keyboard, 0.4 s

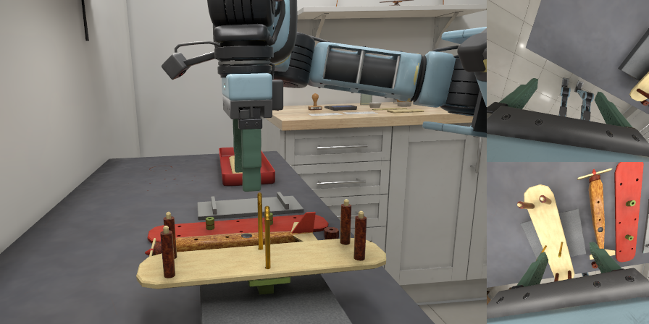R 0 122 476, -1 100 0, -12 0 99, 80. L 219 86 177, 0 100 0, -36 0 93, 110. Base. Camera 288, -1 22 97, 100 3 0

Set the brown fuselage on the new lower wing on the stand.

R> a28 f24 w62 x31
